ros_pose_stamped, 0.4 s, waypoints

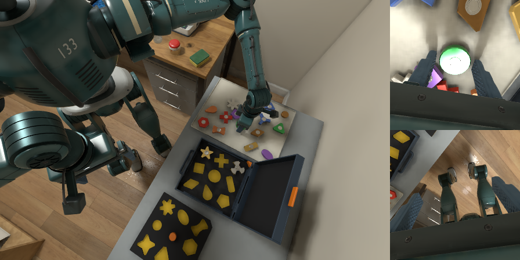R 352 9 293, 0 0 -100, 0 -100 0, 110. L 342 488 23, 0 0 -100, 58 -82 0, 57. Base. Camera 517 155 731, -32 18 -93, 47 88 1
right_pose: {position: {x: 0.3524, y: 0.0092, z: 0.2927}, orientation: {x: -1.000, y: 0.000, z: 0.000, w: 0.000}}
right_gripper: {position: 0.1100}
left_pose: {position: {x: 0.3421, y: 0.4881, z: 0.0225}, orientation: {x: -0.953, y: -0.302, z: 0.002, w: 0.001}}
left_gripper: {position: 0.0570}
base: {forward: 0.0000, left: 0.0000, turn_left: 0.000}

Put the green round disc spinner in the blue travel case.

right_pose: {position: {x: 0.3525, y: 0.0092, z: 0.2924}, orientation: {x: -1.000, y: 0.000, z: 0.000, w: 0.000}}
left_pose: {position: {x: 0.3422, y: 0.4884, z: 0.0229}, orientation: {x: -0.952, y: -0.305, z: 0.001, w: 0.001}}
left_gripper: {position: 0.0170}
base: {forward: 0.0001, left: 0.0001, turn_left: 0.000}
